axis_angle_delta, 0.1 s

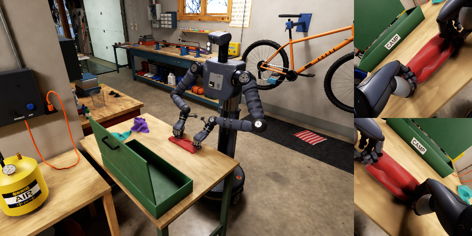R 411 -88 13, 5 5 -100, 98 21 6, 0, tips 17 45 121, 21 58 125, 5 57 124, -12 54 122, -27 56 109. L 403 90 13, 5 -4 -100, -98 21 -6, 0, tips 17 -45 120, 21 -58 124, 4 -55 123, -13 -55 121, -28 -56 109. Base. Camera 1371 953 926, -59 -66 -46, -74 68 -2

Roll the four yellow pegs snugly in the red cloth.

right position: 0.1 0.0 -0.4; rotation: -0.24 0.96 -0.12 0.5; thumb: 0.1 1.7 -0.8; index: -0.1 -1.3 -0.5; middle: 0.0 -0.5 -0.2; ring: 0.0 -0.1 0.0; little: 0.0 -0.1 0.0
left position: 0.2 0.1 -0.5; rotation: 0.55 0.82 0.17 0.5; thumb: 0.1 -1.5 -0.7; index: -0.1 1.3 -0.5; middle: 0.0 0.4 -0.1; ring: 0.0 0.0 0.0; little: 0.0 -0.1 0.0
base: 0.0 0.0 0.0
